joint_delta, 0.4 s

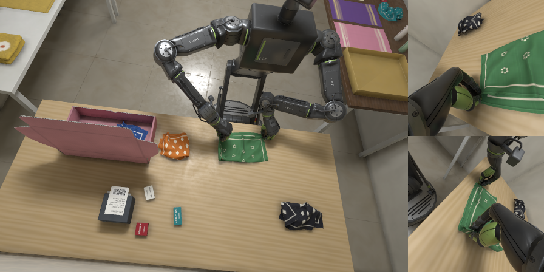R joints 88 61 -117 112 105 -33 -57, 392 -187 42, 13 -2 -99, 1 100 -2, 0, tips 16 34 125, 22 49 125, 6 49 126, -12 47 122, -28 49 109. L joints 70 14 -109 116 39 -109 142, 358 50 14, 1 1 -100, -81 -58 -1, 0, tips 15 -38 123, 21 -53 125, 4 -54 124, -13 -50 122, -28 -52 109. Torso joints 429. Base. Camera 905 -343 1082, -43 6 -90, -7 99 10

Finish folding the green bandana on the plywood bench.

Rt503530487i496482492m499491495r500501500l500500500 L498500499498501503499502t500502501i500500501m500500501r500501500l500502500 B500500500
